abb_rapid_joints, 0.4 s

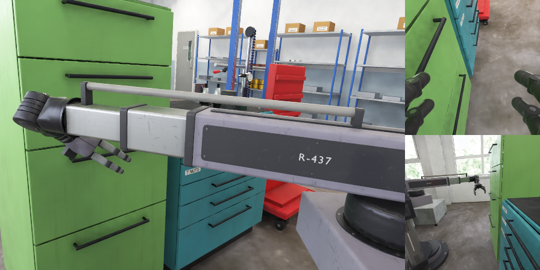R joints 17 110 110 -52 -102 -163, 614 -368 775, -42 -67 -61, -79 60 -11, 100, tips 18 -58 147, 18 58 147, -18 58 147, -18 -58 147. Torso joints 594. Camera 367 402 1047, -1 -97 -24, -100 0 7
MoveAbsJ [16.9,109.6,109.6,-51.6,-102.2,-162.7], vmax, fine, tool0;
g_MoveTo 99.6;
Set_thumb [18.4,-57.9,147.0];
Set_index [18.4,57.7,146.6];
Set_middle [-18.4,57.7,146.6];
Set_ring [-18.4,-57.7,146.5];
Set_torso [594.4];

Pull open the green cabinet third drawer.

MoveAbsJ [17.5,117.9,117.9,-51.6,-101.7,-163.0], vmax, fine, tool0;
g_MoveTo 99.9;
Set_index [18.4,58.1,146.5];
Set_middle [-18.4,58.1,146.5];
Set_ring [-18.4,-58.1,146.5];
